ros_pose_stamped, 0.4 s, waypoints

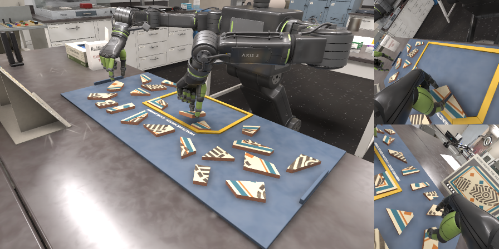R 562 -215 84, 0 1 -100, 87 49 1, 31, tips 15 15 125, 14 79 125, 6 44 74, -10 40 66, -21 38 59. L 480 141 49, 12 13 -98, 38 91 17, 21, tips 15 -22 125, 15 -71 125, 6 -45 64, -10 -42 57, -22 -42 52. Base. Camera 951 663 399, -56 -66 -49, -77 63 2
right_pose: {position: {x: 0.5623, y: -0.2153, z: 0.0840}, orientation: {x: -0.506, y: -0.863, z: -0.003, w: 0.000}}
right_gripper: {position: 0.0313}
right_thumb: {thumb_x: 0.0149, thumb_y: 0.0150, thumb_z: 0.1247}
right_index: {index_x: 0.0145, index_y: 0.0789, index_z: 0.1255}
right_middle: {middle_x: 0.0060, middle_y: 0.0436, middle_z: 0.0740}
right_ring: {ring_x: -0.0095, ring_y: 0.0399, ring_z: 0.0657}
right_little: {little_x: -0.0212, little_y: 0.0385, little_z: 0.0592}
left_pose: {position: {x: 0.4804, y: 0.1405, z: 0.0489}, orientation: {x: 0.200, y: 0.976, z: 0.076, w: 0.046}}
left_gripper: {position: 0.0208}
left_thumb: {thumb_x: 0.0149, thumb_y: -0.0219, thumb_z: 0.1248}
left_index: {index_x: 0.0152, index_y: -0.0705, index_z: 0.1252}
left_middle: {middle_x: 0.0063, middle_y: -0.0448, middle_z: 0.0641}
left_ring: {ring_x: -0.0105, ring_y: -0.0425, ring_z: 0.0571}
left_little: {little_x: -0.0218, little_y: -0.0416, little_z: 0.0520}
base: {forward: 0.0000, left: 0.0000, turn_left: 0.000}

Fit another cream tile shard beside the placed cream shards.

right_pose: {position: {x: 0.5621, y: -0.2145, z: 0.0838}, orientation: {x: -0.506, y: -0.863, z: -0.003, w: 0.000}}
right_gripper: {position: 0.0314}
right_thumb: {thumb_x: 0.0150, thumb_y: 0.0151, thumb_z: 0.1247}
right_middle: {middle_x: 0.0060, middle_y: 0.0437, middle_z: 0.0735}
right_ring: {ring_x: -0.0096, ring_y: 0.0399, ring_z: 0.0656}
right_little: {little_x: -0.0208, little_y: 0.0385, little_z: 0.0585}
left_pose: {position: {x: 0.4810, y: 0.1399, z: 0.0469}, orientation: {x: 0.196, y: 0.976, z: 0.084, w: 0.049}}
left_gripper: {position: 0.0054}
left_thumb: {thumb_x: 0.0152, thumb_y: -0.0310, thumb_z: 0.1234}
left_index: {index_x: 0.0162, index_y: -0.0619, index_z: 0.1234}
left_middle: {middle_x: 0.0063, middle_y: -0.0449, middle_z: 0.0640}
left_ring: {ring_x: -0.0107, ring_y: -0.0427, ring_z: 0.0568}
left_little: {little_x: -0.0213, little_y: -0.0411, little_z: 0.0523}
base: {forward: 0.0001, left: 0.0001, turn_left: 0.000}
